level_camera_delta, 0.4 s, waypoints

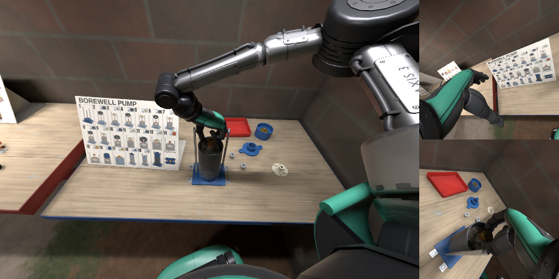R 19 341 328, 7 100 -7, 93 -4 38, 28, tips 15 25 124, 23 68 125, 7 69 126, -10 40 66, -21 39 59. L -361 99 186, 0 100 0, 34 0 -94, 96, tips 15 12 123, 21 -106 124, 4 -106 125, -13 -107 122, -28 -104 102. Base. Head -20 40. Camera 1309, 3 72 69, 100 -4 0

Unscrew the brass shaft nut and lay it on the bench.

R499501500500492500491t500503500i500495501m500493500r500500500l500500500 L500500500 B500500500
